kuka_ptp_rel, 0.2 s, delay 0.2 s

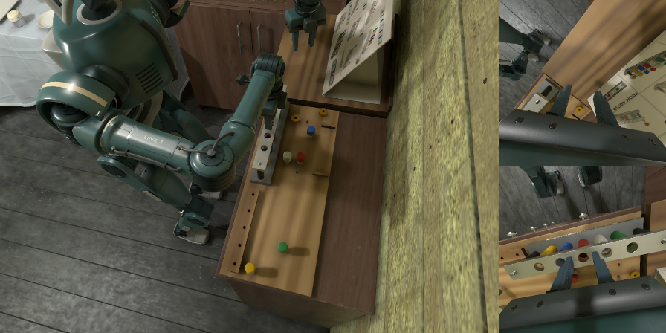R joints 85 11 -92 95 -95 88 -95, 407 26 126, 0 0 -100, 1 100 0, 36. L joints 93 60 -91 103 -88 91 -17, 455 298 181, 0 0 -100, 87 50 0, 42. Torso joints 399. Base. Camera 543 -555 917, -18 46 -87, 97 24 -7

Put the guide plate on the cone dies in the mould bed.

R: PTP_REL {A1 -0.46, A2 -0.03, A3 -0.42, A4 -0.17, A5 -0.49, A6 -0.47, A7 -0.07}
